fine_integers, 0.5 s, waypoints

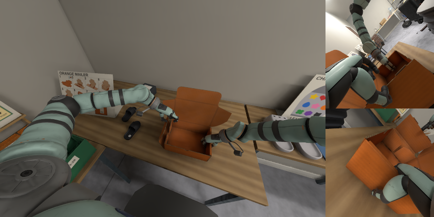R 447 -100 834, 0 0 -100, -2 100 0, 3, tips 13 31 103, 18 46 104, 3 48 103. L 441 115 976, 1 -31 -95, -2 95 -31, 21, tips 13 -15 91, 14 -62 92, 5 -37 62. Base. Camera 110 28 1425, 65 25 -71, 33 -94 -3
44746,-10034,83396,267,-31401,5,319,1283,3109,10303,1803,4620,10397,325,4757,10284,44114,11452,97614,-346,30980,-4855,2144,1316,-1538,9112,1384,-6193,9184,512,-3692,6247,0,0,0

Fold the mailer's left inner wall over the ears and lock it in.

44695,-9962,82897,288,-31383,-32,33,1811,6268,8488,1620,2662,9389,372,4081,9934,44055,22237,98589,-182,31065,-4361,2055,1313,-1639,9111,1380,-6223,9113,521,-3613,6241,-2,-7,-2
